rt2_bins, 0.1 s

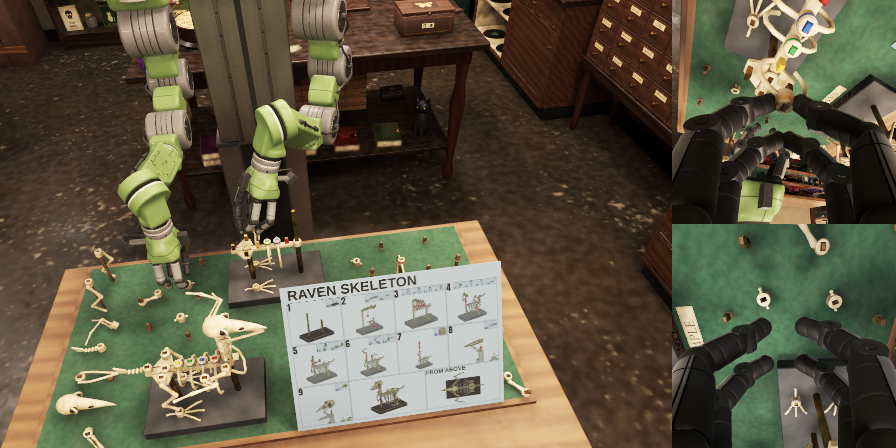R 484 -197 133, 0 0 -100, -100 1 0, 19, tips 18 -17 147, 18 17 147, -18 17 147, -18 -18 146. L 439 -20 222, 20 -37 -91, 88 47 1, 10, tips 18 13 146, 18 -13 146, -18 -5 146, -18 5 146. Base. Camera 1264 102 979, -73 7 -69, 13 99 -4

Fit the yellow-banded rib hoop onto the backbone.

0 128 128 128 128 128 128 218 128 128 128 128 128 128 128 128 128 128 128 128 128 128 123 128 128 128 255 128 128 128 128 128 128 128 128 128 128 128 128 128 128 128
